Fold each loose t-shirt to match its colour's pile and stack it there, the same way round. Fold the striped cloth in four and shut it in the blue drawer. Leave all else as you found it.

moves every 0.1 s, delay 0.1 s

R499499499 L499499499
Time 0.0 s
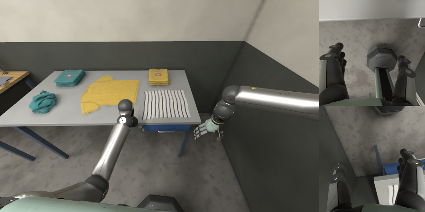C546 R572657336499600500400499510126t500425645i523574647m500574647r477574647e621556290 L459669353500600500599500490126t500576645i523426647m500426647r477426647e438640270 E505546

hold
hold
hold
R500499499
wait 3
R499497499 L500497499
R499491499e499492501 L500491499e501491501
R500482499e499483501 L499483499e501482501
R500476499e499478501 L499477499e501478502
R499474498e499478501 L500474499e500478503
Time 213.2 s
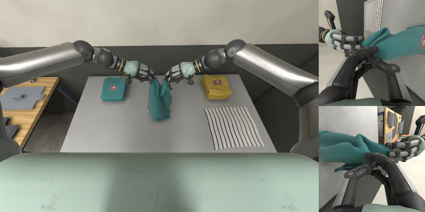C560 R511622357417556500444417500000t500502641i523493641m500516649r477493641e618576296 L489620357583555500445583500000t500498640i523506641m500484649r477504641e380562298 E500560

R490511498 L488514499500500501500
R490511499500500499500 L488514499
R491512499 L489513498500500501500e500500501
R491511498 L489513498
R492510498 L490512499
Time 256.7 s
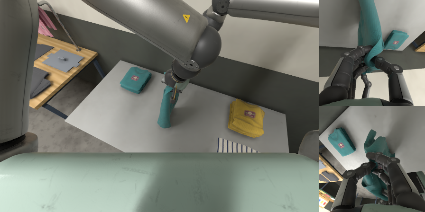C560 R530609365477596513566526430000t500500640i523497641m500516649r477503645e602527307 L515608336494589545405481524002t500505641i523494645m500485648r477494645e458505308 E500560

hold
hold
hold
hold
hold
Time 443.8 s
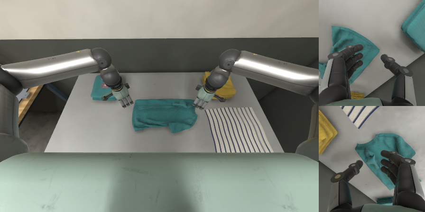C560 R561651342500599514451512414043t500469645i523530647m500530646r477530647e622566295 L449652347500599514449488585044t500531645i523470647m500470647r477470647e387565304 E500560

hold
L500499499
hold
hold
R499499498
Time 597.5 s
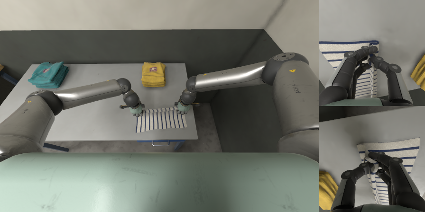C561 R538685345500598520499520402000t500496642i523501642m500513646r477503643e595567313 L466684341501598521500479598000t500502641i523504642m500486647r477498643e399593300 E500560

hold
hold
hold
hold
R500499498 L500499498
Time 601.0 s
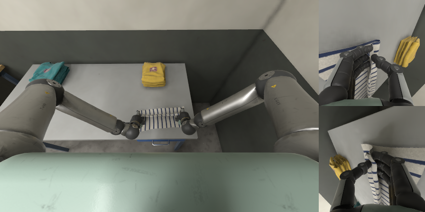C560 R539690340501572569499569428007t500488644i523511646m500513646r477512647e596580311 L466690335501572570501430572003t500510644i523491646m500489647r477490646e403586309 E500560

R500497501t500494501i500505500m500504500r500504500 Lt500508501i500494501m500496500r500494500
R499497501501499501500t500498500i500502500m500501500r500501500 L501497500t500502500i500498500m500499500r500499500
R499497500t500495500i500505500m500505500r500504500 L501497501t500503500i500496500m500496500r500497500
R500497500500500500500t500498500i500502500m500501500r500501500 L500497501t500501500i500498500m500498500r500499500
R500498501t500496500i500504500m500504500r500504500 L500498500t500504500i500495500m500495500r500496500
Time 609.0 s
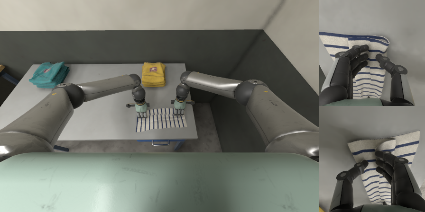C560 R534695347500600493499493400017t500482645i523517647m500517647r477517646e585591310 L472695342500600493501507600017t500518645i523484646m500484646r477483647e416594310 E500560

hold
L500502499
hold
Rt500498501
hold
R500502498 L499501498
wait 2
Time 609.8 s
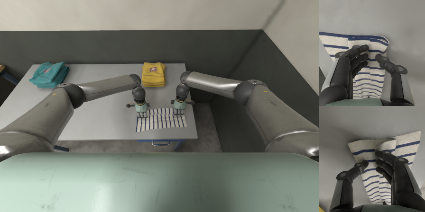C560 R534695348500600493499493400016t500483644i523517647m500517647r477517646e584591311 L472695343500600493501507600016t500518645i523484646m500484646r477483647e416594311 E500560

Rt500496501i500502500m500502500r500502500 Lt500503501i500498501m500498501r500499500
R500502497t500495501 L500501497
R500501496500500499500m500501500 L500501496500500500500t500504501i500497501r500498500
R500501495501500499500t500492501i500503500m500503500r500503500 Lt500506501i500495500m500497500r500497500
R500501495501500500500i500502500m500502500r500501500 L499501496501500500500t500504500i500496500m500499500r500499500
R500502496t500491501i500504500m500504500r500503500 L499501496t500507500i500494500m500496500r500496500
R500502496t500493501i500502500m500502500r500502500 L500501496t500505500i500496500m500498500r500499500
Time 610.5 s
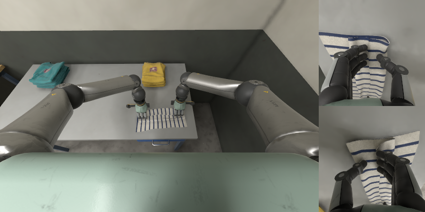C560 R534695346500600495499495400024t500478645i523520647m500520647r477519646e586591310 L472695341500600495501505600023t500521645i523480647m500481647r477481647e415594310 E500560

R500501496500500500500t500491501i500504500m500504500r500504500 L500501497500500500500t500508500i500493500m500495500r500495500
R501501497i500502500m500502500 L499501497t500506501i500495500m500497500r500497500
R501502497501500500500t500491501i500504500m500504500r500504500 L499501497t500508501i500493500m500495500r500494500
R500502497 L500501497501500500500i500495500m500496500r500495500
R500501496t500491501i500505500m500505500r500504500 L500501496t500509501i500494500m500495500r500495500
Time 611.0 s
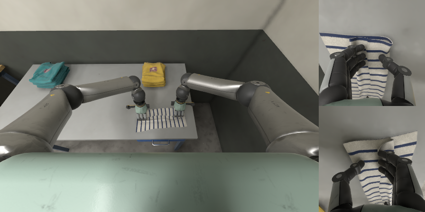C560 R534695345500600496499496400034t500472645i523524647m500524647r477524646e587592309 L472695340500600495501505600033t500527644i523472646m500476647r477476647e414594310 E500560

R500501497 Lt500509501i500496500r500497500
R500502497t500491500i500505500m500505500r500504500 L500502497t500510500i500495500m500495500r500496500
R501502497500500500500m500503500 L500501497t500509500m500496500
R501501497t500492500i500504500m500504500r500504500 L500501497500500500500t500509500i500496500m500496500r500496500
R501501497t500493501i500504500m500504500r500504500 L500501497t500509500i500495500m500495500r500495500
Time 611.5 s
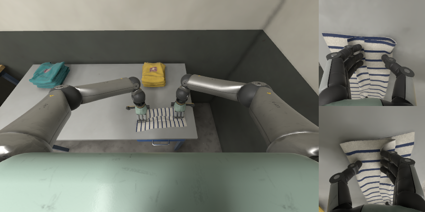C560 R534696344500600496499496400046t500465645i523529647m500529647r477528646e588592309 L472696339500600496501504600047t500535644i523467646m500470647r477471646e413595309 E500560

R500501497t500493501i500505500m500505500r500506501 L499501497m500495500
R500501497t500493501i500505500m500505500r500507501 L499501497t500508501i500495500m500493500r500494500
R501502497500500500500t500493500i500504500r500508500 L499501497501500500500m500494500r500495500
R501502497t500493500i500503500m500503500r500508500 L499502497t500507501i500495500m500493500r500493500
R501501497t500493500i500503500m500503500r500508500 L500502497m500497500
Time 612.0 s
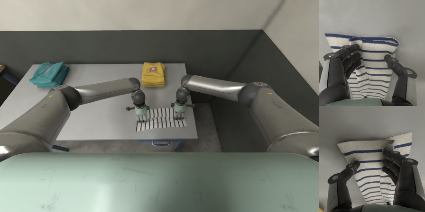C560 R534696343500600497499497400057t500460645i523535647m500535647r477535646e589592309 L472696338500600497501503600060t500541645i523462646m500463646r477464646e412595309 E500560

R501501497t500493500i500503500m500503500r500508500 L500501497t500506500i500495500m500497500r500493500
R500501497t500493500i500503500m500504500r500507500 L499501497i500496501m500498500
R500502497501500500500t500494500m500504500 L499502497t500503500i500498501m500499500r500498500
Rt500496500m500504500 Lt500496500i500504500m500503500r500504500
R501501498t500501500i500499500m500499500r500499500 L500501498t500490499i500507500m500506500r500507500
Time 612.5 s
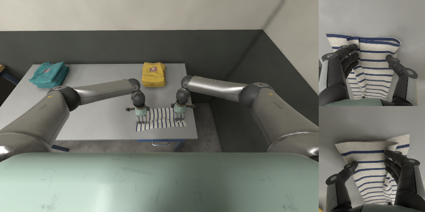C560 R534696342500600498499498400065t500456645i523538646m500538646r477542646e590592308 L472696337500600497501503600066t500544645i523458646m500460646r477458646e412595308 E500560

Rt500507500i500497500m500496500r500497500 Lt500484498i500509499m500508499r500509499
Rt500511499i500495500m500494500r500495500 Lt500487499r500507500
Rr500495500 Li500506500m500505500r500506500
Ri500496500m500495500r500495500 L500501499t500497500i500505500m500504500r500505500
Rt500503500i500496500m500496500r500496500
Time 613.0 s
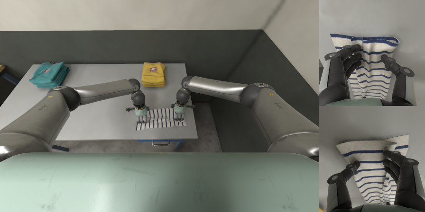C560 R534696342500600497499497400052t500464644i523534646m500534646r477538646e590592308 L472696337500600497501503600044t500530644i523467646m500469646r477467646e412595308 E500560

Rm500496500 Lm500503500r500503500
Ri500497500r500497500 Lt500501501i500502501
Rt500500501 Lm500501501
hold
hold
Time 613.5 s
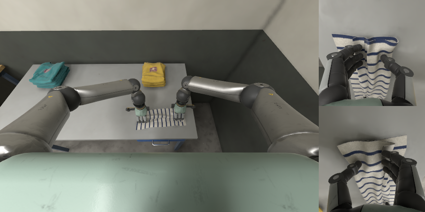C560 R534696342500600497499497400047t500466645i523531646m500530646r477535646e590592308 L472696337500600497501503600041t500530644i523469646m500471646r477471646e412595309 E500560

Li500502500
hold
R500501499499500499500t500499500
L500501499499500500500t500501500
R500501500499500500500 L499500499
R501501499t500499500i500501500m500501500 L500501499t500502500i500500501m500499500r500499500
R501501498 L500501498
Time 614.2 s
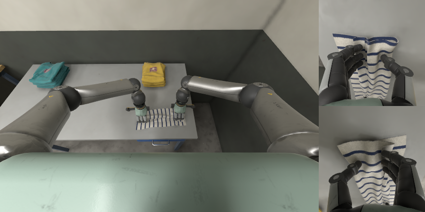C560 R534696342500600496499496400046t500466644i523530646m500530646r477534646e589592308 L472695337500600496501504600041t500531644i523470646m500472647r477471646e413595309 E500560

R500501497t500496500i500505500m500506500r500502500 L500501497t500504501i500497500m500496500r500496501
R500501497t500497500i500504500m500505500r500501500 L500502497r500497501
R500501496t500496501i500506500m500506500r500503501 L500502497t500505501i500495500m500495500r500496501
Ri500502500m500503500r500501501 L499502496i500497500m500498500r500498500
R500501497t500495501i500504500m500504500r500504501 L499502496t500506500i500495500m500497500r500496500
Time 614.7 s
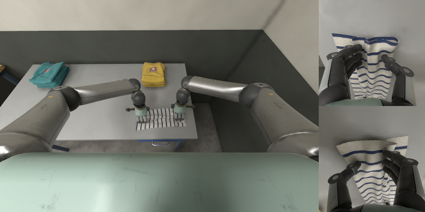C560 R534696341500600496499496400055t500463645i523535646m500535646r477536646e590592308 L472696336500600496501504600048t500533645i523467646m500467647r477467647e412595308 E500560

R501502497i500501500m500501500r500503500 L500502497i500497500m500499500r500498499
R501502497t500493500i500504500m500503500r500506500 L500502497t500507500i500495500m500497500r500495500
R500502497t500495500i500501500m500501500r500504500 L500502496i500497500m500499500r500497500
R500502497t500493500i500504500m500504500r500506500 Lt500508500i500494500m500495500r500493500
R501502496i500501500m500501500r500504500 L500502497500499500500t500507501i500496501m500497500r500496500
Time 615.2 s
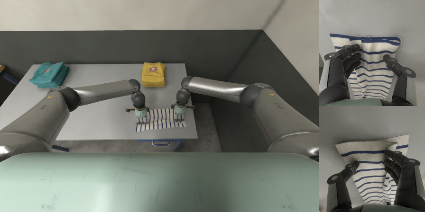C560 R534696340500600497499497400062t500459645i523538646m500538646r477540647e590592308 L472696335500600496501504600056t500539644i523463646m500465646r477463646e412595308 E500560

Rt500492500i500504500m500504500r500507500 L500501497t500509501i500493501m500493500r500493500
R501501497t500494500i500502500m500502500r500505500 L500501497500500500500t500507501
R501501497500500500500t500492500i500505500m500505500r500507500 L500502497t500509500i500492500m500494500r500495500
R501501497i500503500m500502500r500502500 L499502497m500498500r500499500
R500501497t500492500i500506500m500505500r500501500 L499502497t500511499i500491499m500496500r500497500
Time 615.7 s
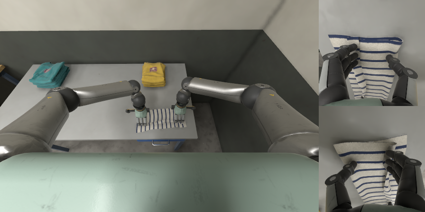C560 R534696339500600497499497400073t500452645i523542646m500543646r477547647e591593307 L472696334500600497501503600071t500546645i523456647m500457646r477456646e411595308 E500560

R500501497t500493500m500503500r500498500 L500502497m500498500r500499500
R500501497t500492500i500509500m500505500r500502500 Lt500511499i500490499m500494500r500496500
Rt500492500i500507500m500501500r500499500 L500501498t500510499i500494499m500496500r500498500
R501501497i500511500m500504500r500503500 L500501497t500509500i500498500m500493500r500495500
Rt500491499i500513500m500507500r500506500 Lt500509500i500500501m500493500r500493500
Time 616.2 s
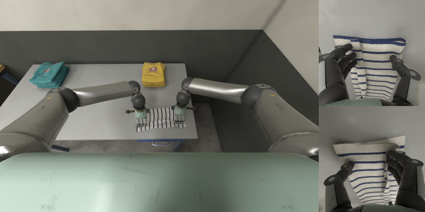C560 R534696338500600497499497400085t500445645i523549646m500547646r477548647e592593307 L472696333500600497501503600086t500556644i523446646m500453647r477453646e411596307 E500560

R500501497500501500500t500490499m500510500r500509500 L499500498t500511499i500497501m500491500r500490500
Ri500503500m500507500 Lm500494500
Ri500499500 L500501499t500505500i500498500
Lt500501500
Rt500500499 Lt500499501
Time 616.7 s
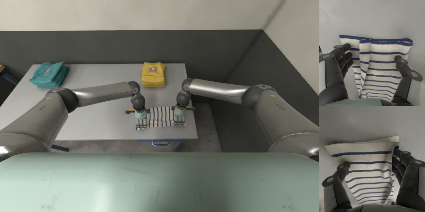C560 R534696337500600497499497400103t500435644i523558646m500556647r477556647e592593307 L472696332500600497501503600105t500567643i523443647m500444647r477443647e410596307 E500560

Rt500501500 Lt500497501
Rt500502500 Lt500495501
Rt500503501 Lt500494501
Rt500504501 Lt500493501
Rt500505501 Lt500492502
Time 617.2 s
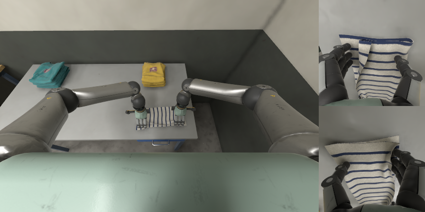C560 R534696337500600497499497400103t500436644i523558646m500556647r477556647e592593306 L472696332500600497501503600103t500565644i523443647m500443647r477443647e410596307 E500560

Rt500506501 Lt500492502
Rt500506501 Lt500492502
Rt500506501 Lt500493501
Rt500506501
Lt500494501
hold
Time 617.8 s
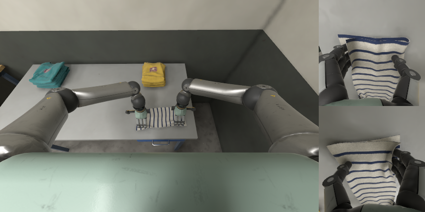C560 R534696337500600498499498400097t500442645i523558646m500556647r477556647e592593307 L473696332500600498501502600097t500558645i523443647m500443647r477443647e410596307 E500560

Rt500504501
Rt500501501i500501500m500503500r500503500 L499501498499500500500t500498501i500498500m500498500r500498500
R500501497 L499501497t500499500
R500500496t500500501i500502500 L499500496t500501500i500498500m500497500r500498500
R501500496t500498500i500503500m500503500r500503500 L499500495t500502500i500497500m500497500r500497500
R501501497i500502500m500502500r500502500 L500500496t500502500i500498500m500498500r500498500
R500501496t500496500i500504500m500503500r500503500 L500500496t500505500i500496500m500496500r500496500
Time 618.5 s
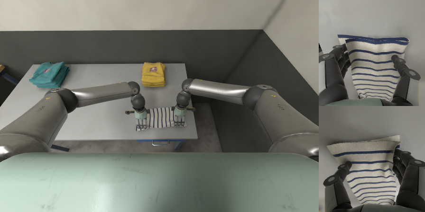C560 R534696336500600497499497400103t500439645i523560647m500560647r477560647e593593306 L472695331500600498501502600102t500560645i523440647m500440647r477440647e410596307 E500560

R500500496t500497500i500502500m500501500r500501500 L500501496t500503500i500499500m500499500r500499500
R501500496t500494500i500504500m500504500r500504500 L500500497500500500500t500506500i500496500m500496500r500496500
R501500497500500500500t500497500i500501500m500502500r500502500 L500500497t500504500i500499500m500499500r500499500
R500500497t500494500i500504500m500505500r500504500 L500500497t500507499i500496500m500496500r500496500
R500500497t500496500i500502500m500502500r500501500 L500500497i500499500m500498500r500498500
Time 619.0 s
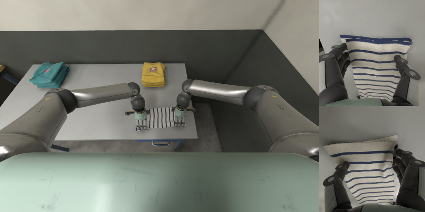C560 R534696335500600498499498400113t500433645i523564647m500564647r477564647e593593306 L472696330500600498501502600112t500566645i523436647m500437647r477437647e409596306 E500560

R500500497t500494500i500504500m500504500r500504500 L500500497t500507499i500496500m500496500r500495500
R500500497t500498500i500501500m500501500r500502500 L500500497t500503500i500498500m500499500r500498500
R500500497t500497500i500504500m500504500r500505500 L500500497t500504500i500496500m500496500r500496500
R500500497t500499500i500502500m500502500r500502500 L500500496t500500501i500498500m500498500r500499500
R500500497t500497500i500505500m500505500r500504500 L500500496t500502501i500496500m500495500r500496500
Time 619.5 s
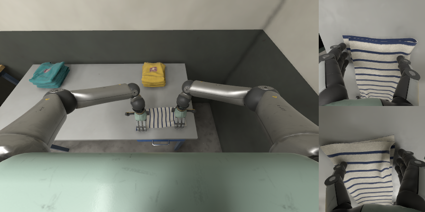C560 R534696334500600498499498400125t500427645i523569646m500569647r477570647e594593305 L472696329500600498501502600125t500574644i523431647m500431647r477431647e409596306 E500560

R500500497t500499501m500503500r500503500 Lt500500501i500496500
Rt500501501 L500500498t500498502r500497500
Rt500503501 Lt500497502
Rt500503501 Lt500496502
R500501499
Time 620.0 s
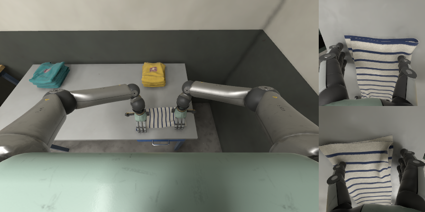C560 R534696333500600498499498400126t500426645i523573646m500573647r477573647e594594305 L472696328500600498501502600126t500575645i523427647m500427647r477427646e408596306 E500560

Rt500503501 L500501499
Lt500497501
R501499498t500503502 L500499498
R501495498 L500496498
R500491498 L500491498
R499488498500499500500t500501500 L500487497t500501500
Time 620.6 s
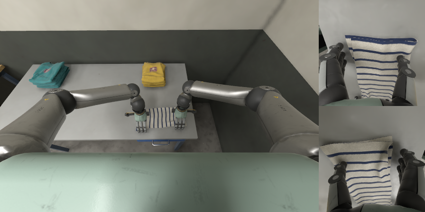C560 R534694333500600498499498400126t500428646i523573646m500573647r477573647e595593305 L472694328500600498501502600126t500572646i523427647m500427647r477427646e408596306 E500560

R500485497t500498499i500499500 L500486497t500501499i500501500r500501500e497488506
R501484497t500501500i500497501m500497501r500498501e503487506 L500485497t500497501i500503501m500502501r500503501e498482509
R501484497501500500500t500500499i500498500m500498500r500498500e503483507 L499484498501500500500t500499499i500502500m500502500r500502500e498480510
R501483498t500501500i500499500m500498500r500499500e503485506 L499484498t500499500i500501500r500501500e497480509
R501484497t500498499m500501500e503486505 L499484497t500502499m500499500e498481508
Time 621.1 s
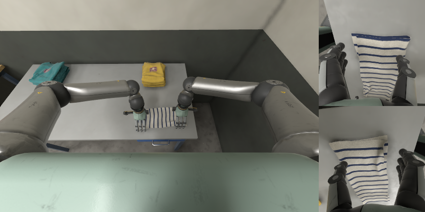C560 R534686332500600499500499400125t500428646i523571647m500571647r477571647e597586307 L472686327500600499501501600124t500571646i523429647m500429647r477429647e406587310 E500560

R501485497t500500499m500501500e502486505 L498485497500500500500t500501500m500499500e498484506
R502486498t500503501i500498501m500498501r500498501e502486504 L498486498t500496501i500502501m500502501r500502501e498486505
R502488498501500500500t500500499i500499500m500500499r500500499e502488504 L498488498501500500500t500498500i500502500m500502500r500502500e499488504
R501491498t500500499i500501500m500501500r500501500e501490503 L499491499t500498500i500501500m500501500r500501500e499490503
Rt500505502i500498501m500498501r500498501 L499496499t500494502i500503501m500503501r500503501
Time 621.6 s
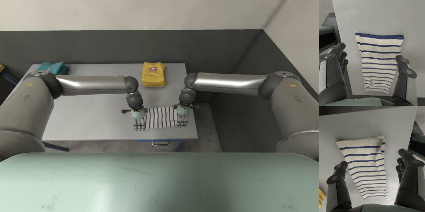C560 R535679331500600500499500400125t500429645i523570647m500571647r477571647e599579309 L471679326500600500501500600122t500570646i523431647m500430647r477431647e405579312 E500560

R500498500t500501500i500499500m500498500r500498500 Lt500501499i500500499m500501499r500500499
Rt500503501m500498500r500498500 L500499499t500499500i500501500m500501500r500501500
Rt500507502i500497501m500497501r500497501 Lt500503498i500498499m500498499r500498499
Rt500498499i500501499m500501499r500501499 Lt500502499i500499500m500499500r500499500 B498501500
Rt500498500i500501500m500501500r500501500 B492504500
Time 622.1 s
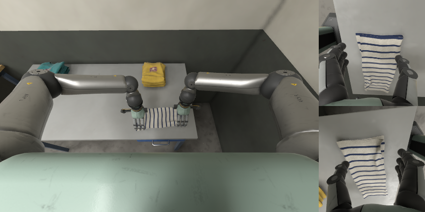C560 R535679331500600500499500400117t500434647i523568648m500568648r477568648e599579309 L471679326500600500501500600121t500570645i523431647m500431647r477431647e405579312 E500560

Rt500501500i500499500m500499500r500499500 B482509500
R499498496t500498498i500500499m500500499r500500499 B472515500
B463521500
B455525501
Rt500498500i500501500m500501500r500501500 B449528501
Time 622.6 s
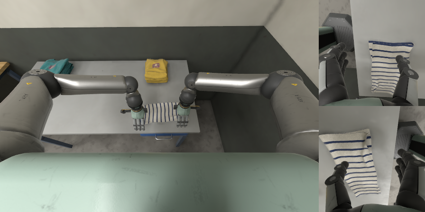C560 R535679330500600500500500400120t500431645i523568647m500569646r477568646e599579308 L471679325500600500501500600122t500570645i523431647m500431647r477431647e404579311 E500560

B445530500
B444530500
B444530500
B445530500
B450527500
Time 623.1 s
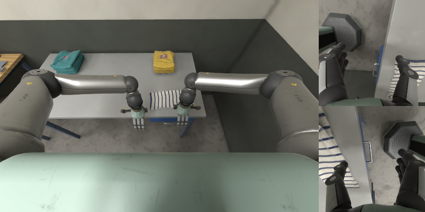C560 R535679331500600500500500400122t500429645i523569647m500569647r477569647e599579310 L471679326500600500501500600122t500570645i523431647m500431647r477431647e405579313 E500560

B455524501
B463520501
B472516500
B482510500
B493504500
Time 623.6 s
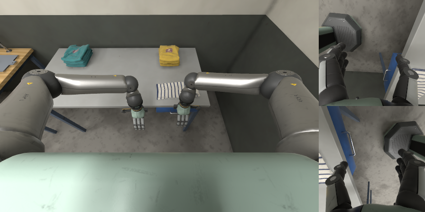C560 R536679332500600500500500400122t500429645i523569647m500569647r477569647e600579311 L471679327500600500501500600122t500570645i523431647m500431647r477431647e406579314 E500560

hold
hold
hold
hold
hold
